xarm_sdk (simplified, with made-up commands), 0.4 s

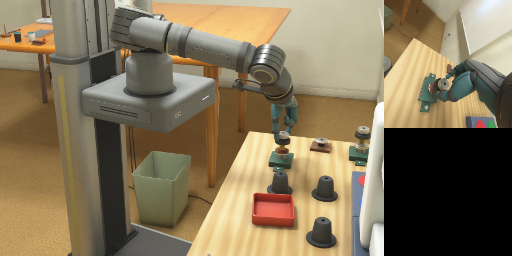R 486 -86 78, 0 0 -100, 19 98 0, 25, tips 13 14 104, 13 65 105, 5 37 62. Base. Camera 841 -1147 544, -45 80 -38, 87 49 0
arm.set_servo_cartesian([486.5, -86.0, 78.3, -179.8, 0.1, 169.2])
arm.set_gripper_position(259)
arm.move_thumb(13.2, 13.7, 104.4)
arm.move_index(13.0, 64.8, 105.3)
arm.move_middle(5.1, 36.9, 62.2)
base.move(0.0, 0.0, 0.0)

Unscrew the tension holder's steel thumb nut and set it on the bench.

arm.set_servo_cartesian([486.4, -86.0, 78.4, -179.9, 0.2, 168.6])
arm.set_gripper_position(190)
arm.move_thumb(13.2, 18.7, 104.4)
arm.move_index(13.0, 59.8, 105.3)
arm.move_middle(5.2, 36.9, 61.5)
